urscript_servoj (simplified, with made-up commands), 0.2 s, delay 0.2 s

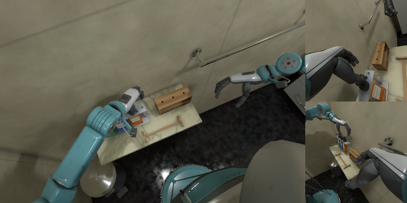R joints 50 83 -72 116 126 -36 -16, 344 -235 191, -34 55 -77, 85 52 0, 66, tips 15 6 124, 21 87 125, 4 88 125. L joints 56 43 -61 111 55 -52 14, 490 88 201, 11 -16 -98, -66 72 -20, 42, tips 16 -19 124, 21 -76 125, 4 -76 125. Torso joints 375. Base. Camera 192 111 859, 39 -11 -92, -44 -90 -7
right: servoj([0.8806, 1.4403, -1.2532, 2.0331, 2.1920, -0.6264, -0.2811])
right: rq_move(79)
right: set_thumb([0.015, 0.006, 0.124])
right: set_index([0.021, 0.087, 0.125])
right: set_middle([0.004, 0.088, 0.125])
left: servoj([0.9687, 0.7444, -1.0581, 1.9317, 0.9647, -0.9136, 0.2398])
left: rq_move(142)
left: set_thumb([0.016, -0.019, 0.124])
left: set_index([0.021, -0.076, 0.125])
left: set_middle([0.004, -0.076, 0.125])
set_torso([0.375])
set_base([0.000, 0.000, 0.0000])

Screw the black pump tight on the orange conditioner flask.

right: servoj([0.8805, 1.4401, -1.2538, 2.0343, 2.1898, -0.6252, -0.2793])
right: rq_move(78)
left: servoj([0.9940, 0.6500, -1.0550, 1.9358, 0.6969, -1.3079, 0.6998])
left: rq_move(141)
left: set_thumb([0.015, -0.018, 0.124])
set_base([0.000, 0.000, 0.0004])
